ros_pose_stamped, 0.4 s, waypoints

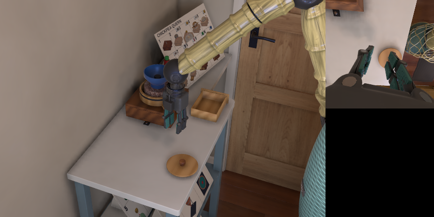R 657 -188 143, 0 0 -100, -89 46 0, 42. Camera 504 1055 1158, 13 -79 -60, -99 -16 0
pose: {position: {x: 0.6570, y: -0.1878, z: 0.1429}, orientation: {x: 0.521, y: -0.853, z: 0.001, w: 0.002}}
gripper: {position: 0.0421}

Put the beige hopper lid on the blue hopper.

pose: {position: {x: 0.6166, y: -0.1137, z: 0.0743}, orientation: {x: 0.521, y: -0.853, z: -0.003, w: 0.002}}
